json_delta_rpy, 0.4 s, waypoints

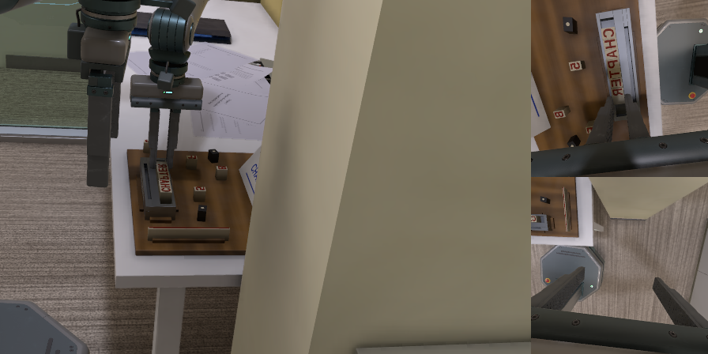R 334 -403 273, 0 0 -100, 0 -100 0, 128. L 408 14 55, 0 0 -100, -99 -11 0, 20. Camera 404 -1240 686, 15 88 -45, 99 -10 13

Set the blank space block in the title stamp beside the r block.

{"right": {"position": {"x": -0.3, "y": -0.5, "z": -0.3}}, "left": {"position": {"x": 0.0, "y": -1.0, "z": -0.9}, "grip": 0.23}}
